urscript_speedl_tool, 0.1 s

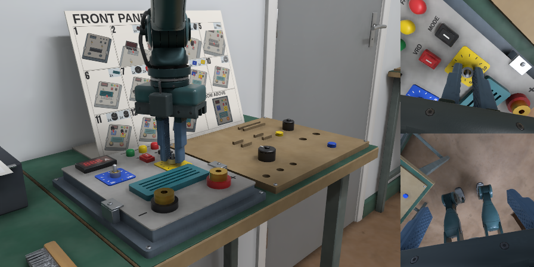R 527 -1 836, 0 100 0, 99 0 15, 110. L -50 231 615, 0 100 0, 93 -1 -37, 17. Base. Camera 269, 0 30 95, 100 1 0

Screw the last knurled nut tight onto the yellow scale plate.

speedl(in_tool([0.000, 0.000, 0.000, 0.00, 0.00, 0.00]), a=5) # right
rq_move(0) # right
speedl(in_tool([-0.002, 0.007, 0.001, 0.01, 0.07, 1.30]), a=5) # left
rq_move(255) # left
set_base([0.000, 0.000, 0.00])
